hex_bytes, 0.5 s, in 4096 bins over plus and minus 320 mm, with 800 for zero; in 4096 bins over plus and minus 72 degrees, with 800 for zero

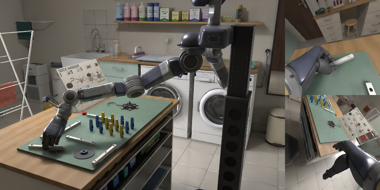R 311 431 1839, 0 100 0, -94 0 -33, 96, tips 15 -12 123, 21 106 124, 4 106 125, -13 107 122, -28 104 102. L -431 569 1077, -34 94 5, 14 0 99, 3, tips 15 -34 125, 15 -60 126, 6 -44 74, -10 -40 66, -22 -39 59. Base. Camera 603, 0 30 95, 100 1 0

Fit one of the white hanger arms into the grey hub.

8028017FF80080080000080080080080080080080080080080080080080080080082786A7377F67FE81BFFF8007E37F580681B7F38017FF7E28008007E48097F97E4800800800
